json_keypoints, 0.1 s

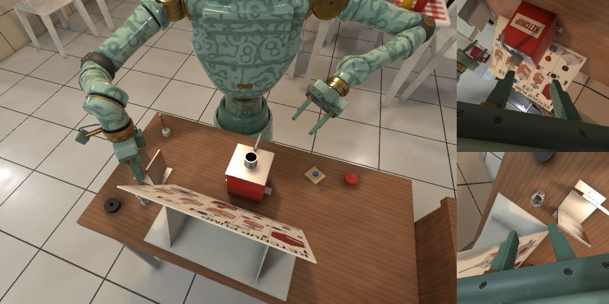R 584 -289 167, 20 6 -98, -87 -44 -20, 46. L 425 172 183, 63 -65 -42, 56 76 -34, 54. Camera 923 -18 732, -58 -4 -81, -4 100 -2
{"right": {"points": [560.6, -295.8, 284.2, 613.2, -274.1, 173.5, 555.5, -303.4, 160.0]}, "left": {"points": [349.1, 250.2, 232.7, 446.0, 200.2, 170.2, 404.4, 143.8, 195.3]}}

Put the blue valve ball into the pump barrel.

{"right": {"points": [590.2, -312.3, 248.9, 632.6, -302.8, 132.2, 568.0, -315.6, 126.4]}, "left": {"points": [354.6, 252.0, 223.1, 458.4, 206.1, 169.7, 408.2, 154.0, 166.2]}}
